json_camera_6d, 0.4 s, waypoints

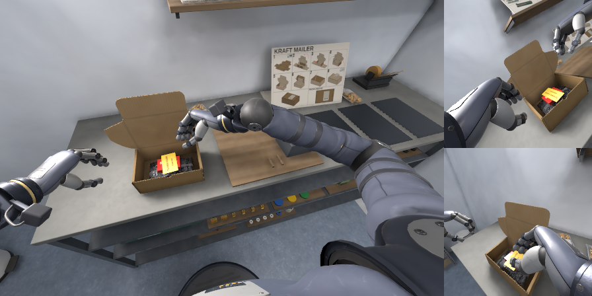R -109 -21 498, -62 67 40, -54 -74 41, 16, tips 15 31 125, 21 62 126, 4 63 125, -13 63 121, -28 65 109. L -323 63 462, 21 27 94, -6 96 -26, 29, tips 15 -24 124, 21 -68 126, 4 -69 125, -12 -70 122, -28 -72 109. Base. Head -16 50. Camera 1421, 0 -64 -77
{"right": {"position": [-0.109, -0.021, 0.498], "rotation": [-0.570, -0.036, -0.821, -0.536, -0.740, 0.405], "gripper": 0.016, "thumb": [0.015, 0.031, 0.125], "index": [0.021, 0.062, 0.126], "middle": [0.004, 0.063, 0.125], "ring": [-0.013, 0.063, 0.121], "little": [-0.028, 0.065, 0.109]}, "left": {"position": [-0.323, 0.063, 0.462], "rotation": [0.977, 0.007, -0.215, -0.064, 0.964, -0.260], "gripper": 0.029, "thumb": [0.015, -0.024, 0.124], "index": [0.021, -0.068, 0.126], "middle": [0.004, -0.069, 0.125], "ring": [-0.012, -0.070, 0.122], "little": [-0.028, -0.072, 0.109]}, "base": [0.000, 0.000, 0.000], "head": [-0.273, 0.875]}

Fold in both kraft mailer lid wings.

{"right": {"position": [-0.047, -0.082, 0.523], "rotation": [-0.757, -0.308, -0.576, -0.154, -0.773, 0.616], "gripper": 0.016, "thumb": [0.015, 0.031, 0.125], "index": [0.021, 0.062, 0.126], "middle": [0.004, 0.063, 0.125], "ring": [-0.013, 0.063, 0.121], "little": [-0.028, 0.065, 0.109]}, "left": {"position": [-0.323, 0.063, 0.462], "rotation": [0.977, 0.007, -0.214, -0.064, 0.964, -0.259], "gripper": 0.029, "thumb": [0.015, -0.024, 0.124], "index": [0.021, -0.068, 0.125], "middle": [0.004, -0.069, 0.125], "ring": [-0.012, -0.070, 0.122], "little": [-0.028, -0.073, 0.110]}, "base": [0.000, 0.000, 0.000], "head": [-0.271, 0.875]}
